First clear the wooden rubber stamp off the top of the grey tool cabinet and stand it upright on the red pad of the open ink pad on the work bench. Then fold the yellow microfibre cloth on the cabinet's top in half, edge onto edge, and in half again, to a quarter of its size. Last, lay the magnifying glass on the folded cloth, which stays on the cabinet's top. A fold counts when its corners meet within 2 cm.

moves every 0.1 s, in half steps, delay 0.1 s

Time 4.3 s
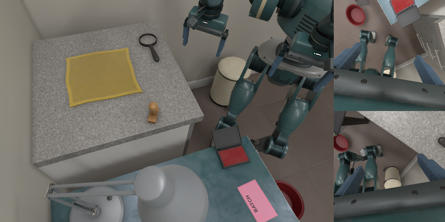C557 R535624394500600501411500545110e519580466 L591611347500600500411500546110e659564315

hold
R498500500
R494500497498506498500
R485500489496512496500e496518498
R474502482493520495500e494526497
R461504476491528493500e491536495
R453504468491534491500e489542491
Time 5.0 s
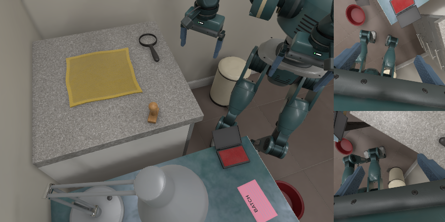C557 R532625391503600498415503553110e518583466 L591611347500600500411500546110e659564315

R448508463491538491500e488544481
R444516459493542489500e488550475
R441520453495544486500e484550463 Le500500500
R441524449497544486500e483544453
R442526441501546490500e482538439
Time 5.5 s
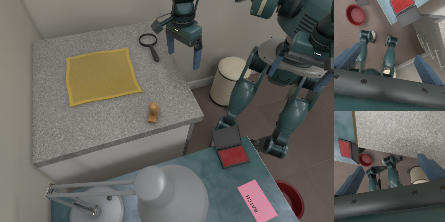C557 R518628382511599489440515579110e515595460 L591611347500600500411500546110e659564315

R448528439505544491500e483530431
R452524438507540493500e487524431
R456520438510538497500e489514427
R462516441512536501500e491502427
R467508445513532507500e493490428
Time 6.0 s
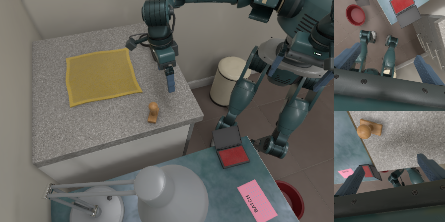C557 R504635365513599489477514596110e511603441 L591611347500600500411500546110e659564315

R469502451511528509500e498488438
R472496458509526509500e499480444
R475494466509522509500e502482456
R479490474507518511500e503484464
R486492481505512508500e501484474
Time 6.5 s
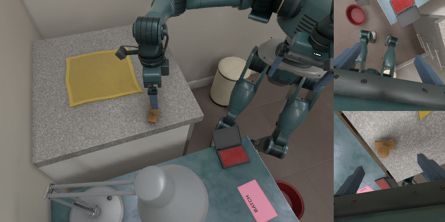C557 R495635353504600497502503600110e510600425 L591612347500600500411500546110e659564315

R491494489503506506500
hold
R500498500500502500500
hold
R500500500500500500500
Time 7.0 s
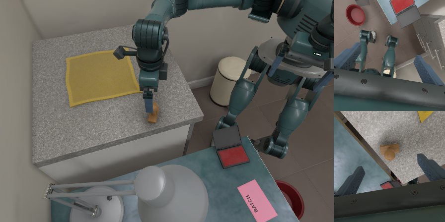C557 R493633350500600500508500600110e510597421 L591611347500600500411500546110e659564315

R500500500500498500489
R500514500
R500530500500500500472
R498552500
R498568500500500500469
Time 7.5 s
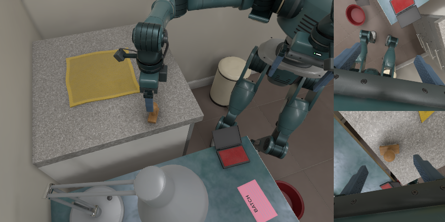C557 R493636350500600500508500600090e510598421 L591611347500600500411500546110e659564315

R500574500
R500574500500500500478
R500560500
R500542500
R500524500
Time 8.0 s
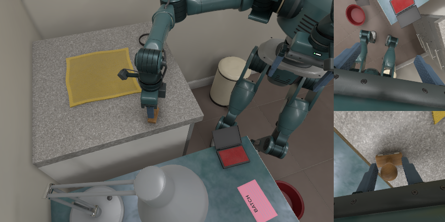C557 R493655350500600500508500600050e511604423 L591611347500600500411500546110e659564315

hold
hold
R500498500500500500460
R500498500500500500460
R500500500500500500460
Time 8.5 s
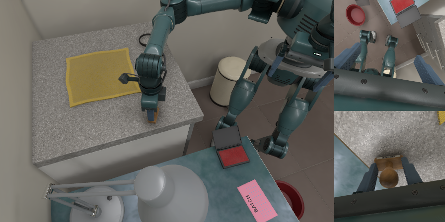C557 R493658350500600500508500600045e511605423 L591611347500600500411500546110e659564315

R500500500500500500464
hold
hold
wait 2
R502482500
R508462499500504500500
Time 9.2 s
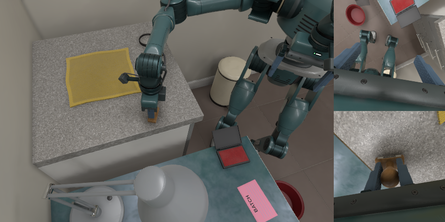C557 R493658350500600500508500600030e511605423 L591611347500600500411500546110e659564315

R527450491500516500500
R552452481500530500500
R578470472500542500500
R591488467500550500500
R595498467500554498500
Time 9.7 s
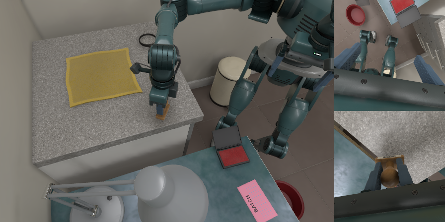C557 R504647347500600500528500596030e511603421 L591611347500600500411500546110e659564315

R597502467500556498500
R599504466502556498500
R597508467502556498500
R595518467500554498500
R591528467500548500500
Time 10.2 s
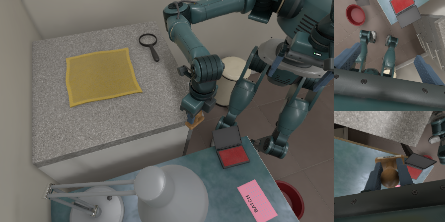C557 R530648337500600500572500570030e514607409 L591611347500600500411500546110e659564315

R587540468500536500500
R584548470500524500500
R578558472500518500500
R574564473500518500500
R570564475500516498500
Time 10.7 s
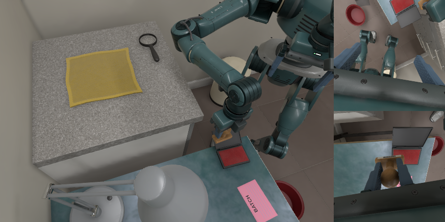C557 R553659329499600501589500545030e521614396 L591611347500600500411500546110e659564315

R564558478498514498500
R551544483498512500500
R533530489500508500500
R516514494
hold
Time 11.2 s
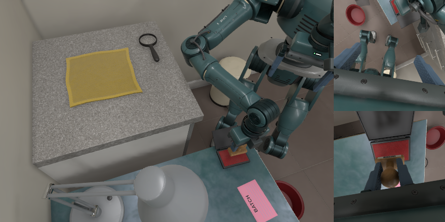C557 R568673324500600500594500534030e529622388 L591611347500600500411500546110e659564315

hold
hold
R500516500
R500532502
R502540504
R500536502
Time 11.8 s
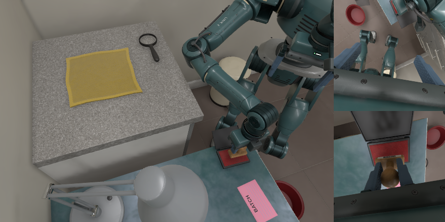C557 R569677324500600501594500533030e530623388 L591611347500600500411500546110e659564315

R500530500
R500524500
R500512500
hold
hold
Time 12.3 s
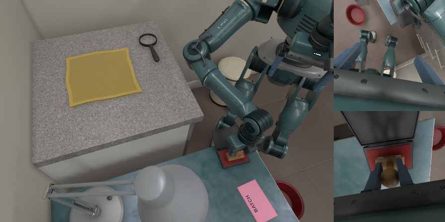C557 R569684324500600500594500534030e531626389 L591611347500600500411500546110e659564315

R500504500
R500506500
hold
R500506502500500500500
hold
hold
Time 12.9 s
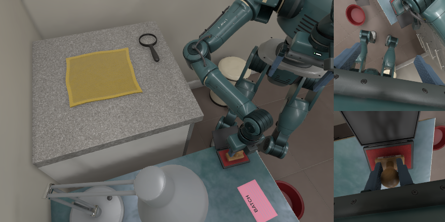C557 R569685324500600500594500533030e531626389 L591611347500600500411500546110e659564315

R500504500502500498524
hold
hold
hold
hold
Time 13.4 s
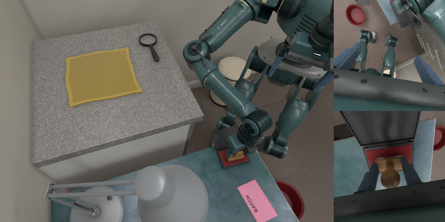C557 R569685324500600500594500534052e531627389 L591612347500600500411500546110e659564315

hold
hold
hold
R500480502
R498456502
R490430505498502500500
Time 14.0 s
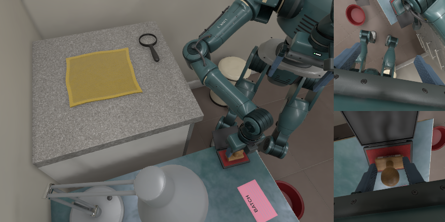C557 R569682324500600500594499533054e531626389 L591611347500600500411500546110e659564315

R481414512500502500497
R464410524500502500500
R447418533
R432432541
R424444545500502500497
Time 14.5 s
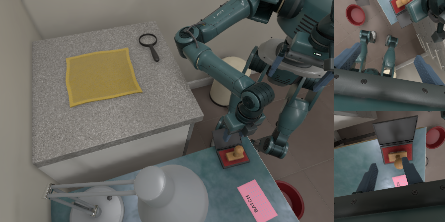C557 R560660330500600499595500532051e523617394 L591611347500600500411500546110e659564315

R418462550
R413476555
R409488557502500502500
R409496555502502502496
R409500555
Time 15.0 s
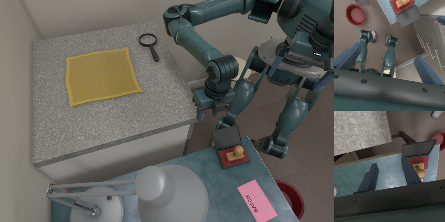C557 R536652344500600500595500531044e514610413 L591611347500600500411500546110e659564315

R409502555
R409500555
R409500557500500500496
R409500557
R409500555500502500497
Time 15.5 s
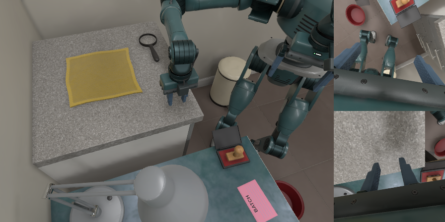C557 R512653360500600500595500530040e510606433 L591611347500600500411500546110e659564315

R409500555
R409502557
R409502555
R409500555500502502496
R409500555
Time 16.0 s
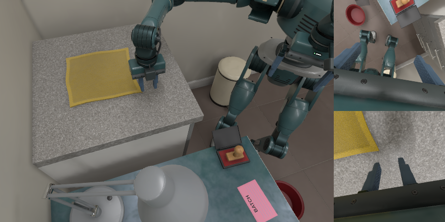C557 R487653375501600500596499529033e511602445 L591611347500600500411500546110e659564315

R409500557
R415500552
R420502548
R437502538
R458500526500500502497
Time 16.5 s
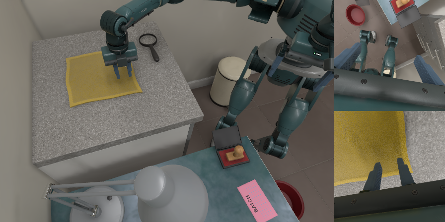C557 R464653389501600500596499529033e511600447 L591611347500600500411500546110e659564315

R479498512
hold
hold
hold
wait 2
R500520500
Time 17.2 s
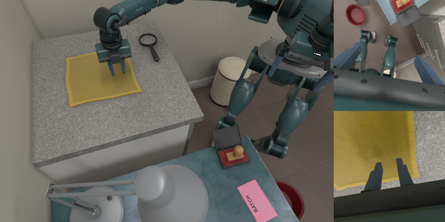C557 R460653391500600500596500529030e511601447 L591611347500600500411500546110e659564315

R500538500
R500546500
R498542500e500502498
R498536500
R500524500
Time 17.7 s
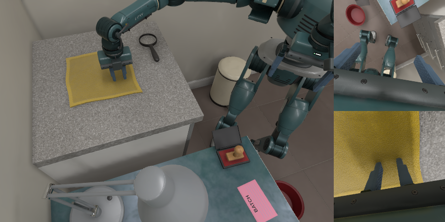C557 R460662392500600500596500529030e511602446 L591612347500600500411500546110e659564315

R502518500
R500518500
hold
hold
R516512494
R531506487
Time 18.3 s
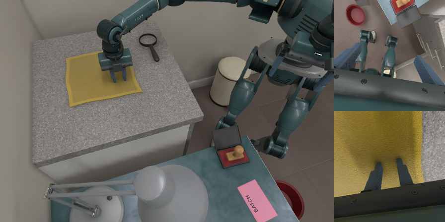C557 R460663392499600500596501529030e511602446 L592611347500600500411500546110e659564315

R548504481
R560506476
R566506474
R564506474
R552506479500500498500
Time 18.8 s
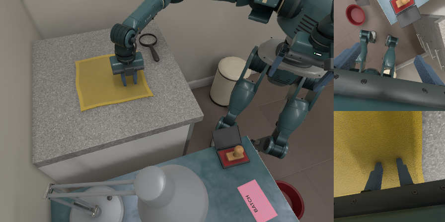C557 R472663386499600500596501529030e512601450 L591611347500600500411500546110e659564315

R539502486
R523488492
R514472497500500500500
R525458494498500504500
R545454488497500508500
